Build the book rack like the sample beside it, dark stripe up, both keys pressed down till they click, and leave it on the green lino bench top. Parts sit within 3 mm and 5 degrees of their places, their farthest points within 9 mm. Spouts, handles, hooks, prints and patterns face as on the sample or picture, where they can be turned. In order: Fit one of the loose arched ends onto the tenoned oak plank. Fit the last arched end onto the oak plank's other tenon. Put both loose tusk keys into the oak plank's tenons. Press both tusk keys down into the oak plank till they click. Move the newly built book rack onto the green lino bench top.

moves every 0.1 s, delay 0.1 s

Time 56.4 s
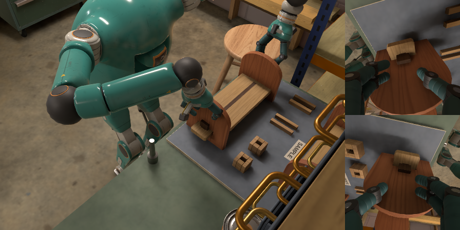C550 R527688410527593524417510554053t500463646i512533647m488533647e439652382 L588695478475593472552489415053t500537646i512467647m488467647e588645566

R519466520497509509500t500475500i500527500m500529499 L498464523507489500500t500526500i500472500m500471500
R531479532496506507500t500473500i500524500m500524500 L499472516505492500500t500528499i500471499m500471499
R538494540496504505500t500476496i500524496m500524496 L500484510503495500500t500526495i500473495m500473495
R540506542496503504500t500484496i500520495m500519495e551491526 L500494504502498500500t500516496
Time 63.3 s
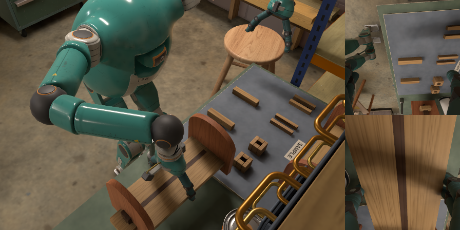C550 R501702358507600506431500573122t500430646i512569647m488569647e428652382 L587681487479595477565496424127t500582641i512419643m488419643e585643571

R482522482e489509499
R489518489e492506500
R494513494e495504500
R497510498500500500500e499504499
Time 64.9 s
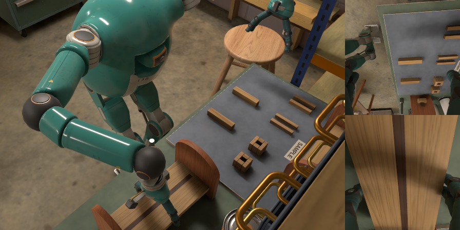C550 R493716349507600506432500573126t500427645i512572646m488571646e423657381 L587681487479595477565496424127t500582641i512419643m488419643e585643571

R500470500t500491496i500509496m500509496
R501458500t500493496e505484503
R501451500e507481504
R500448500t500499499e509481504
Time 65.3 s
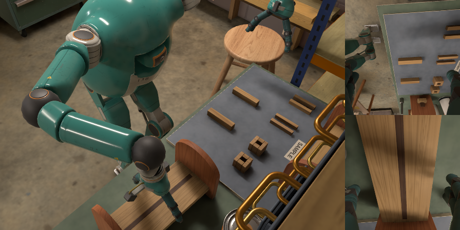C550 R493704349507600506432501573126t500419642i512580643m488580643e424653382 L587681487479595477565496424127t500582641i512419643m488419643e585643571

R500449500
R500454500
R501466500
R500479500
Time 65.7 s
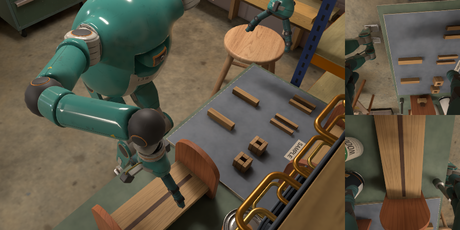C550 R493682349507600506432500573126t500418641i512581642m488581642e428646384 L587681487479595477565496424127t500582641i512419643m488419643e585642571

R500490500
hold
hold
hold
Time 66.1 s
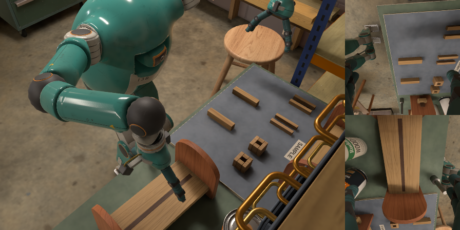C550 R493677349507600506432500573126t500418641i512581642m488581642e430644384 L587681487479595477565496424127t500582641i512419643m488419643e585642571

hold
hold
hold
hold
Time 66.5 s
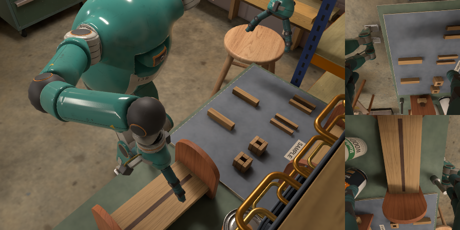C550 R493677349507600506432500573126t500418641i512581642m488581642e430644384 L587681487479595477565496424127t500582641i512419643m488419643e585642571

hold
hold
hold
hold
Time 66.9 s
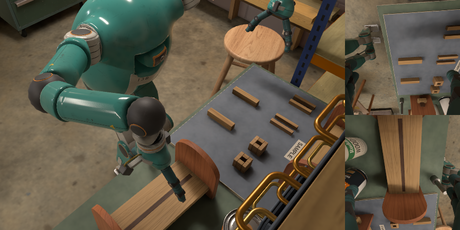C550 R493677349507600506432500573126t500418641i512581642m488581642e430644384 L587681487479595477565496424127t500582641i512419643m488419643e585642571

done
